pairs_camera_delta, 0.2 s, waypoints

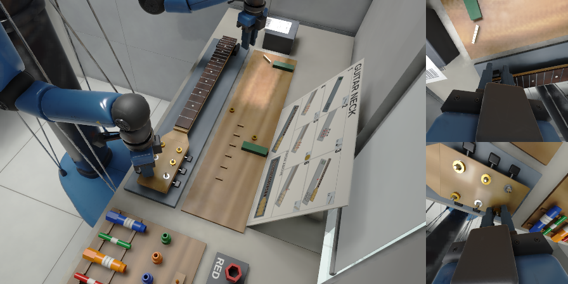R -172 68 782, -3 57 82, 25 80 -55, 20. L 124 -346 1045, -3 57 82, -72 55 -42, 23. Base. Camera 742, 3 -57 -82

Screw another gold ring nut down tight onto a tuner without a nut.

R: position x=+0 y=+0 z=-1 rotation rx=+1.0 ry=-16.9 rz=-24.1 | L: position x=+0 y=+0 z=+0 | base forward=+0 left=+0 turn_left=+0.0
